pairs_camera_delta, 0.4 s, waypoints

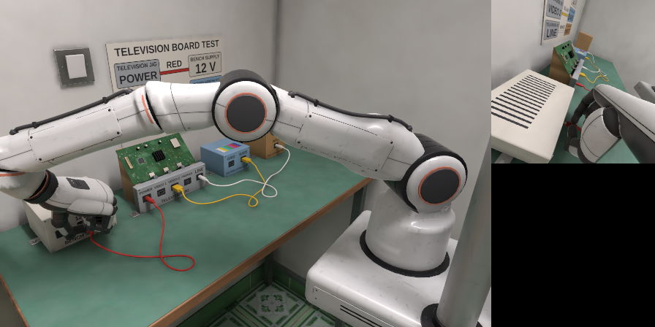R -362 159 801, -17 80 57, 75 -28 61, 0, tips 25 54 154, 26 80 157, 9 63 91, -14 60 81, -31 58 74. Base. Camera 508, 0 -91 -41

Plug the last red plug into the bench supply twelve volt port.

position x=-6 y=-3 z=+4 rotation rx=+0.0 ry=-0.1 rz=+0.1 thumb thumb_x=+1 thumb_y=+5 thumb_z=-3 index index_x=+1 index_y=-6 index_z=-3 middle middle_x=+0 middle_y=+1 middle_z=-1 ring ring_x=+0 ring_y=+1 ring_z=-1 little little_x=+1 little_y=+1 little_z=-1
